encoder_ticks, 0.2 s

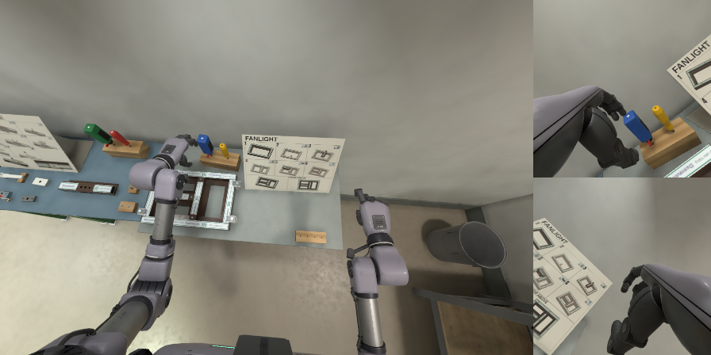R joints -32 9 129 0 -23 0, 402 -292 296, 61 -5 -79, 79 14 60, 31, tips 15 14 110, 24 78 111, 5 43 74, -11 40 66, -27 38 60. L joints 3 14 110 15 -58 0, 546 316 285, 31 -4 -95, -95 9 -31, 60, tips 15 -9 124, 24 -84 126, 5 -84 125, -14 -84 122, -36 -85 109. Torso joints 707. Base. Camera 216 4 944, 36 3 -93, 8 -100 0
1689,2148,3513,2045,1791,2053,31,15,14,110,24,78,111,5,43,74,-11,40,66,-27,38,60,2081,2203,3303,2224,1391,2047,60,15,-9,124,24,-84,126,5,-84,125,-14,-84,122,-36,-85,109,707,0,0,2048

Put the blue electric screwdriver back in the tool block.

1691,2145,3512,2043,1790,2051,31,15,14,110,24,78,111,5,43,74,-11,40,65,-27,38,59,1981,2234,3375,2224,1490,2085,60,15,-9,124,24,-84,126,5,-85,125,-14,-84,122,-36,-85,109,707,0,0,2048
